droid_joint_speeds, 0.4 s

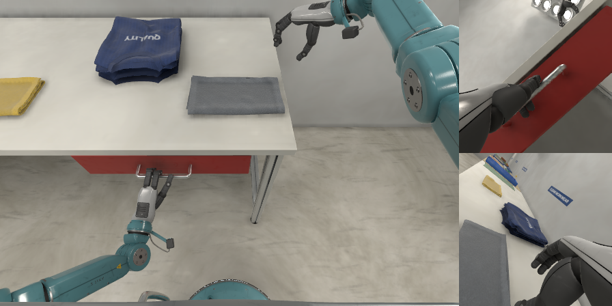R joints 90 9 -27 15 73 -67 -66, 734 -163 961, 15 21 -97, 55 80 26, 57, tips 15 11 124, 21 83 126, 4 83 126. L joints 15 32 -63 70 -102 -62 145, 473 223 661, 84 -5 -54, -53 3 -84, 0, tips 65 -95 80, 23 -82 105, 4 -84 111. Torso joints 257. Base. Head 0 56. Camera 160 0 1299, 56 0 -83, 0 -100 0

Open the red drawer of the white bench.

[-0.04, 0.02, -0.01, 0.09, -0.01, -0.01, 0.05, 0.40, 0.000, 0.000, 0.000, 0.000, 0.000, 0.000, 0.000, 0.000, 0.000, -0.06, 0.04, -0.01, 0.07, -0.01, -0.04, -0.01, 1.00, 0.000, 0.000, 0.000, 0.000, 0.003, 0.000, 0.000, 0.000, 0.000, 0.000, 0.000, 0.000, 0.000, 0.00, 0.00]
